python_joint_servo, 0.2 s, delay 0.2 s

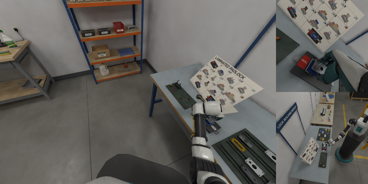R joints 25 6 73 -25 -73 53, 556 -360 44, 2 -3 -100, 62 -79 3, 35, tips 14 22 124, 21 72 125, 4 72 125, -13 72 122, -28 69 109. Torso joints 441. Base. Camera 70 17 691, 66 18 -73, 26 -96 0
arm.servo_j([0.435, 0.100, 1.276, -0.440, -1.275, 0.921])
arm.gripper.move(0.035)
arm.move_thumb(0.014, 0.022, 0.124)
arm.move_index(0.021, 0.072, 0.125)
arm.move_middle(0.004, 0.072, 0.125)
arm.move_ring(-0.013, 0.072, 0.122)
arm.move_little(-0.028, 0.069, 0.109)
torso.move(0.441)
base.move(0.000, 0.000, 0.000)

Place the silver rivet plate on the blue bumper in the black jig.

arm.servo_j([0.453, 0.087, 1.228, -0.474, -1.275, 0.941])
arm.gripper.move(0.021)
arm.move_thumb(0.015, 0.038, 0.121)
arm.move_index(0.021, 0.062, 0.123)
arm.move_middle(0.004, 0.068, 0.124)
arm.move_ring(-0.013, 0.070, 0.121)
base.move(0.000, 0.000, 0.001)
